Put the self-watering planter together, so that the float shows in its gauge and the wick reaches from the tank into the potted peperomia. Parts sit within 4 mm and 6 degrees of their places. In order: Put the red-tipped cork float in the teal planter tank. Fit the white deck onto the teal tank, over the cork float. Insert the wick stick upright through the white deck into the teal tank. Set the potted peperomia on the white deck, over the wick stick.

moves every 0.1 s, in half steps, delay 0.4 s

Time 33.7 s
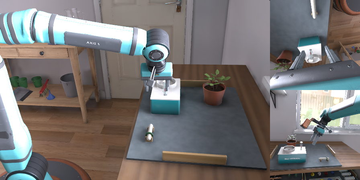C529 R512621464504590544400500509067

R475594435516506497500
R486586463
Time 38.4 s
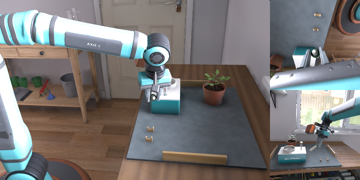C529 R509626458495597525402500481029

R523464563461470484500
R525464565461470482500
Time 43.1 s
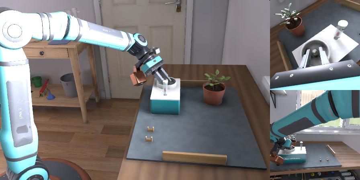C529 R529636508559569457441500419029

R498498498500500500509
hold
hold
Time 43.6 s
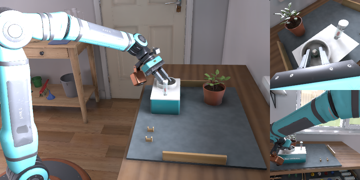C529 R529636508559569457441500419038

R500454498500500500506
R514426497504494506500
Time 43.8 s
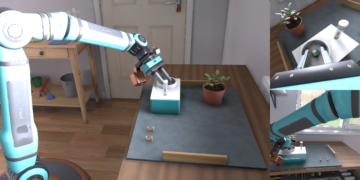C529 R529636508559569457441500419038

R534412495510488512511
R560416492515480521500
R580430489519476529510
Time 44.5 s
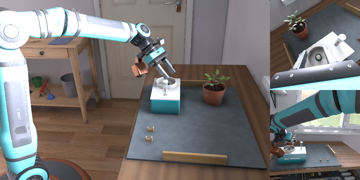C529 R533624507556574463445500416055

R591484484516468539500
R591488484514470539511
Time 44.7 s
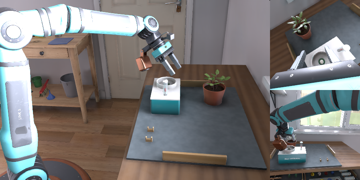C529 R540620506551581471452499412065

R591494484512470540500
R589498482510470540513
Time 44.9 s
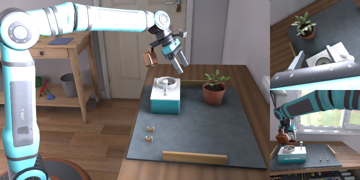C529 R548618505545587480459500409076

R585502481508470538500
R579508481505472536500
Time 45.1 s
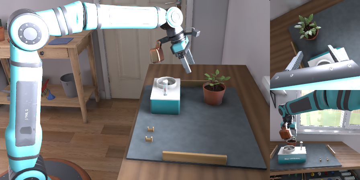C529 R556616504536592487468500405086

R563514485503478530500
R548518488503484524500
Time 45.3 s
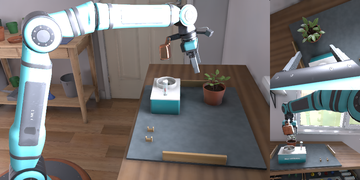C529 R563616503526596493476500403097

R526514493
hold
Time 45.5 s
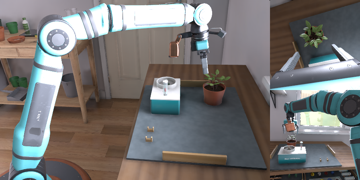C529 R570616501516599498484500401110

hold
hold
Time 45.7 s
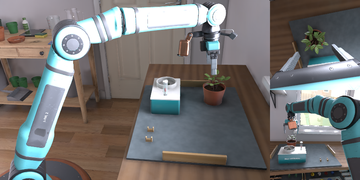C529 R577617500506600500491500400110

hold
hold
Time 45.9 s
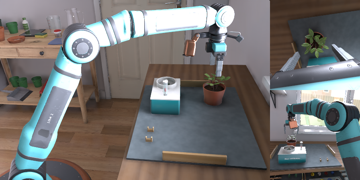C529 R580619499501600500495501400110

hold
R500514498
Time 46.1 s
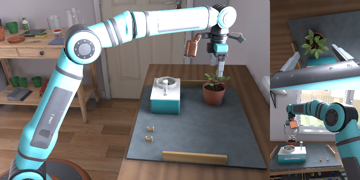C529 R580619499500600501495501400110

R500536498498500500500
R500564498
R500580500
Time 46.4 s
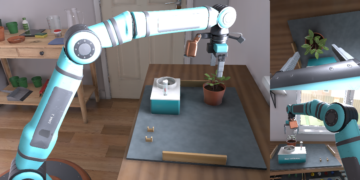C529 R580619499500600501495501400110

R498586500
R498580500
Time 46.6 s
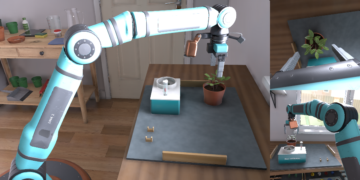C529 R580620499500600501495501400110

R496564498
R496546498
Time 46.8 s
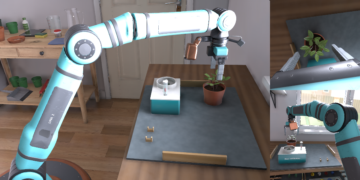C529 R580624499500600500495500400110

R496524498
hold
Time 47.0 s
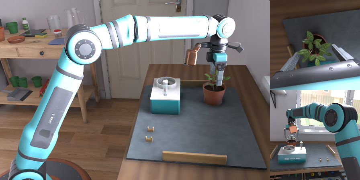C529 R581631499500600500495500400110

R498500500
R498498500500500500484
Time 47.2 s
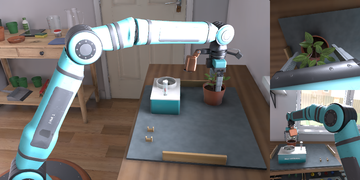C529 R581638499500600500495500400110

hold
hold
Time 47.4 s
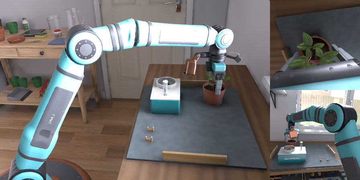C529 R580641499500600500495500400110

hold
R498494498
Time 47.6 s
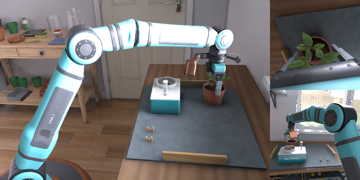C529 R580641499500600500495500400110

R498478498
R496456498
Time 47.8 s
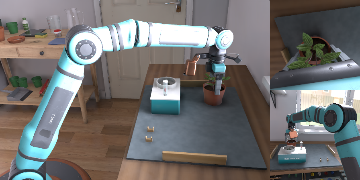C529 R580641499500600500495500400098

R490424500
R478400503
R452390508
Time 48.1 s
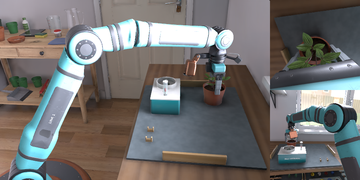C529 R580641499500600500495500400098

R426392513500502500500
R401404516
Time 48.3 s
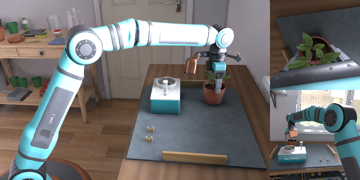C529 R580638499500600500495500400098

R385416519502504500500
R377430519
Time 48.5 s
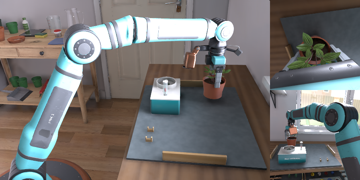C529 R579631500500600500495500400098

R371440521500504500500
R367452521500504500500
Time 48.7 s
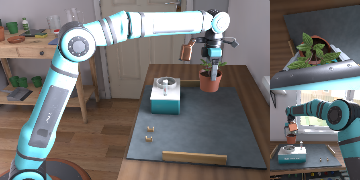C529 R573622501500600499495499400098

R365462521500504500500
R369476521
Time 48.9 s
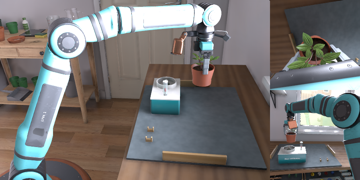C529 R564616502500600500494500400098

R379488519500504500500
R405506516
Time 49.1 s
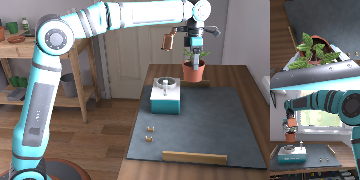C529 R554612504500600500493500400098

R434518509
R464518505
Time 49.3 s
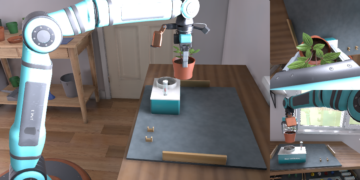C529 R543609506501600500491500400098

hold
hold
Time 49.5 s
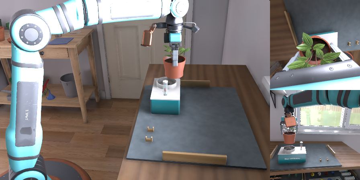C529 R534609508501600500491500400098

R496496498
hold
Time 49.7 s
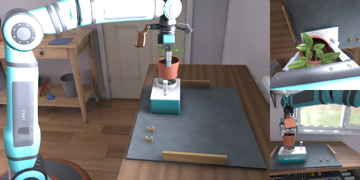C529 R529610508501600500490500401098

hold
R498506498502500500500
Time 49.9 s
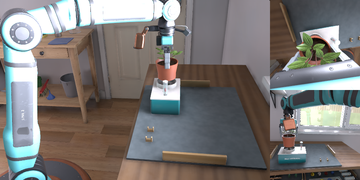C529 R528612509500600500490500401098

R496518498
R496526498
R496528500
R498528500
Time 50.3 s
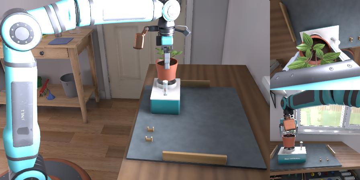C529 R528612509500600500490500401098

R498528500
R498526498
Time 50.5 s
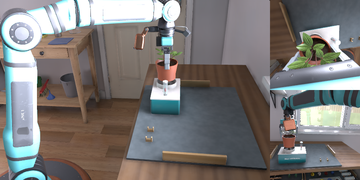C529 R528613509500600500490500401098

R498518498
R496510498
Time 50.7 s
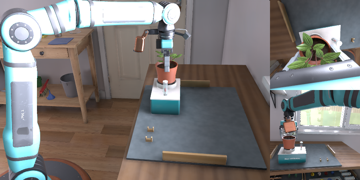C529 R527616509500600500490500401098

hold
hold
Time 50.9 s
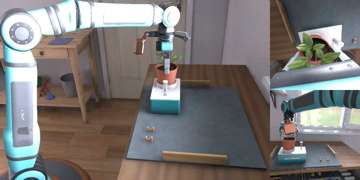C529 R527618509500600500490500401098

hold
R498500498500500502512
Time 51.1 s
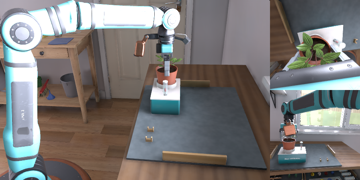C529 R527621509500600500490500401098

hold
hold
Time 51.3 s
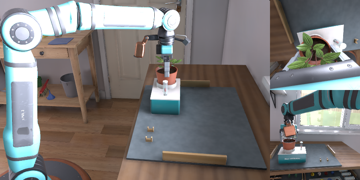C529 R527621509500600500490500401098

R498498500
R498494500
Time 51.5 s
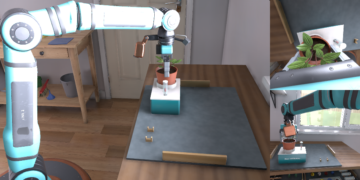C529 R527621509500600500490500400098

R498478500
R498460498
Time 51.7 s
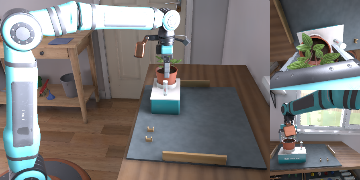C529 R527622508500600500490500400110

R498434498
R498414498
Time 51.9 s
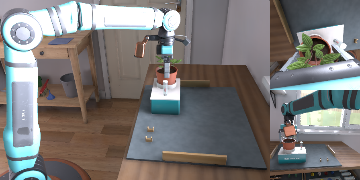C529 R527622509499600500490500400110

R498402500
R496396498
